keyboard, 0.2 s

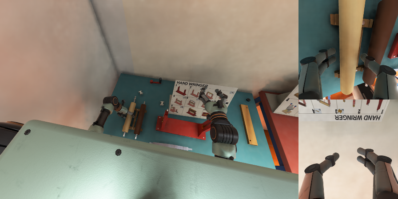R 320 465 310, 17 19 97, -99 6 16, 44, tips 0 -31 146, 12 30 147, -12 30 146. L -162 818 303, 34 94 -6, 92 -34 -19, 61, tips 0 40 145, 12 -39 146, -12 -39 147. Base. Camera 860, 0 87 49, 100 0 0

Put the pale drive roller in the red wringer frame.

R> x1 L> f1 x9 thumb 0 -5 0 index 0 5 0 middle 0 5 0
